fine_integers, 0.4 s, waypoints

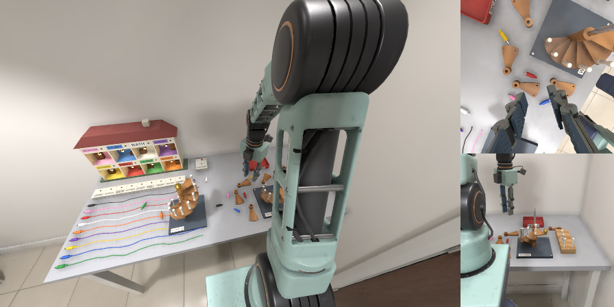R 429 -67 192, -1 -1 -100, -77 -64 1, 36. Base. Camera 2 118 728, 73 -15 -67, -21 -98 0
42876,-6679,19202,28357,-13288,-117,3607,0,0,0

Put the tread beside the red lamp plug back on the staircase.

46947,-1403,7120,26452,-16878,4,3607,-16,3,0
